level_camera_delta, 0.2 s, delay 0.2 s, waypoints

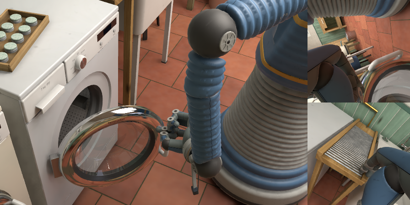R 40 686 1477, 0 100 0, -91 0 41, 154, tips 26 -17 196, 37 167 199, 7 168 200, -22 168 194. L 94 988 881, -77 34 54, -61 -14 -78, 0, tips 37 -69 129, 32 -76 198, 10 -70 120, -18 -65 107. Camera 1583, 5 70 72, 100 -7 0

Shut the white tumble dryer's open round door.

R500501500500500500500 L475516581494517511500t500499500i499499500m500500500r500500500
